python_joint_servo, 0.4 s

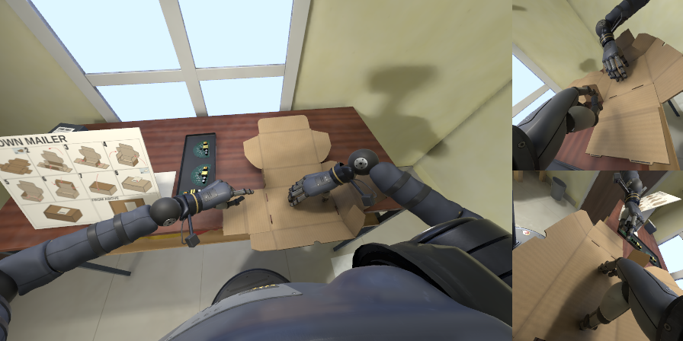R joints -15 58 -1 120 87 -70 -61, 337 -276 835, 2 3 -100, 17 99 3, 96, tips 15 -12 123, 21 106 124, 4 107 125, -12 107 122, -28 104 102. L joints 48 44 -86 115 51 -15 1, 398 -29 855, 14 -46 -88, -25 84 -48, 0, tips 33 -78 94, 28 -110 121, 5 -40 64, -10 -37 59, -22 -38 54. Torso joints 706. Base. Head -16 54. Camera 116 -20 1408, 57 -16 -81, -28 -96 0
right.servo_j([-0.257, 1.004, -0.015, 2.087, 1.519, -1.216, -1.067])
right.gripper.move(0.096)
right.move_thumb(0.015, -0.012, 0.123)
right.move_index(0.021, 0.106, 0.124)
right.move_middle(0.004, 0.107, 0.125)
right.move_ring(-0.012, 0.107, 0.122)
right.move_little(-0.028, 0.104, 0.102)
left.servo_j([0.836, 0.763, -1.495, 2.007, 0.888, -0.262, 0.012])
left.gripper.move(0.000)
left.move_thumb(0.033, -0.078, 0.094)
left.move_index(0.028, -0.110, 0.121)
left.move_middle(0.005, -0.040, 0.064)
left.move_ring(-0.010, -0.037, 0.059)
left.move_little(-0.022, -0.038, 0.054)
torso.move(0.706)
base.move(0.000, 0.000, 0.000)
head.move(-0.281, 0.944)

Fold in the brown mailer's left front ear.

right.servo_j([-0.228, 0.991, -0.069, 2.062, 1.474, -1.219, -1.050])
right.move_thumb(0.016, -0.008, 0.123)
right.move_index(0.022, 0.106, 0.124)
right.move_middle(0.000, 0.112, 0.126)
right.move_little(-0.028, 0.105, 0.102)
left.servo_j([0.469, 0.985, -1.345, 2.196, 0.664, -0.146, 0.009])
left.move_little(-0.022, -0.037, 0.054)
torso.move(0.705)
